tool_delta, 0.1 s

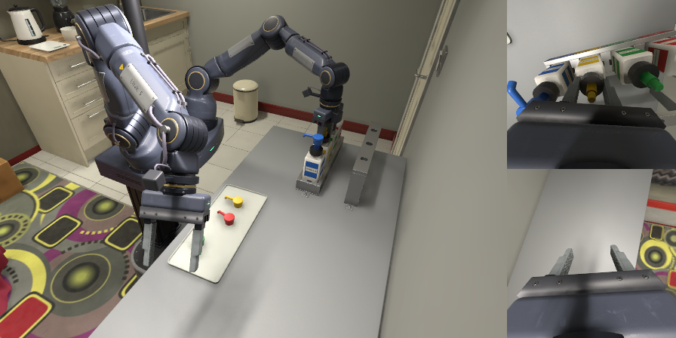R -142 456 322, -9 79 -61, -99 0 14, 72. L 248 570 906, 0 100 0, 69 0 72, 41. Base. Camera 722, 0 62 79, 100 0 0

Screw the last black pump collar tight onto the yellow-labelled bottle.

R500500500 L501499499500500501513 B500500500
